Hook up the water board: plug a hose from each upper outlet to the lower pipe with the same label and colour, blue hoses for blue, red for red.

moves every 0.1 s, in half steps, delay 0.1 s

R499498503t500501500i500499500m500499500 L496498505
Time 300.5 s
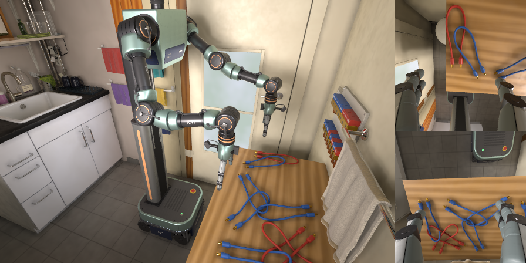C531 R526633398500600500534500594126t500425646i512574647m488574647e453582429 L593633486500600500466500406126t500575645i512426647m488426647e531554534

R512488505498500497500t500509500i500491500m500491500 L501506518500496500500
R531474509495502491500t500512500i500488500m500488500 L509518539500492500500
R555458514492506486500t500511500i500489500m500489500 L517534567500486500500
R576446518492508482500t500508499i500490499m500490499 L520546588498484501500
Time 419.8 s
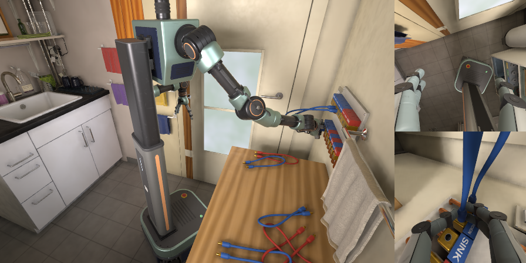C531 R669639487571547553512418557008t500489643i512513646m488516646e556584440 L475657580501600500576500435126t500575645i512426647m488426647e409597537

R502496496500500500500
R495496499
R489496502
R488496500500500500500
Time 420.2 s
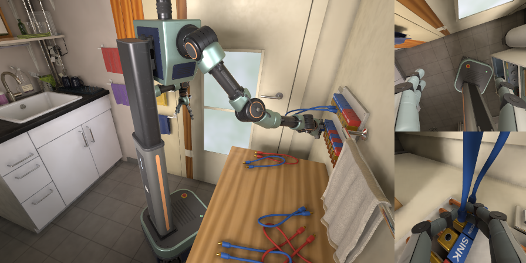C531 R669639488570547553513419557008t500489643i512513646m488516646e554586437 L477657580500600500576500435126t500575645i512426647m488426647e410597537

hold
R491496501
hold
Rt500530481m500473487
R496496500t500521488i500482491m500481492
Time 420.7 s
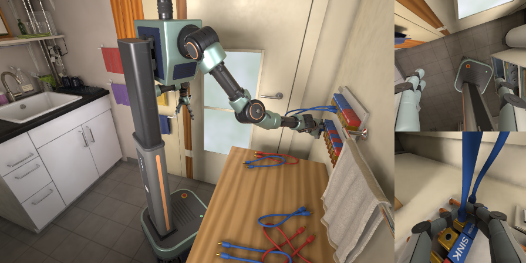C531 R669639487571548553513419557008t500489643i512513646m488516646e554586437 L477657580500600500576500435126t500575645i512426647m488426647e409597537

R499496498t500501498i500499498m500497498
R499496498t500486502i500511500m500509500
Rt500484502i500513500m500510500
Rt500483502i500514501m500511501
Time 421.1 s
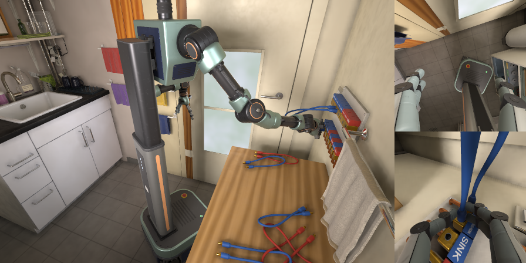C531 R669639487570548553513419557019t500483644i512518646m488519646e554585437 L476657580500600500576500435126t500575645i512426647m488426647e409597537

Rt500493501i500507501m500505501
R496496498t500499500i500502500
R493494497i500499500
R486490492m500499500
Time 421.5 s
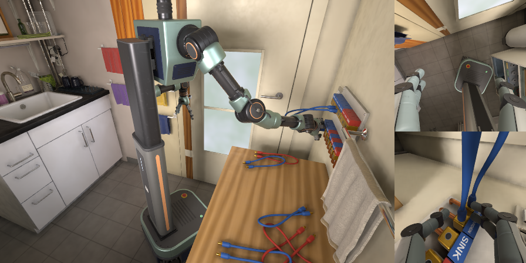C531 R669639487570548553513419557038t500472645i512527647m488527647e554586437 L476657580500600500576500435126t500575645i512426647m488426647e409597537

R481486488
R475482482
R471478478
R464476470504502502500
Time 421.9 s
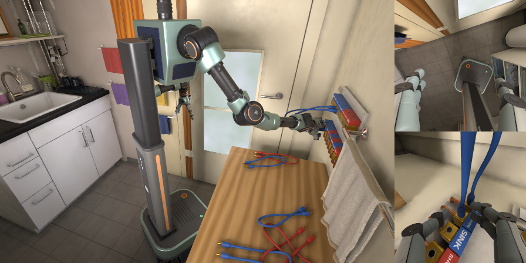C531 R665636484570548553513419557036t500473645i512526647m488526647e549587429 L476657580500600500576500435126t500575645i512426647m488426647e409597537

R459476462507504508500
R448482459513510522500
R441488463520518534500
R441498467524526544500
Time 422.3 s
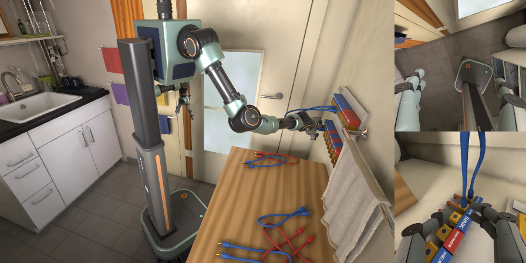C531 R657633477569550552521417552036t500473645i512526647m488526647e545586418 L476657580500600500576500435126t500575645i512426647m488426647e409597537

R442506474525532550500
R444512480519538552500
R441514484512540548500
R434516486507544547500
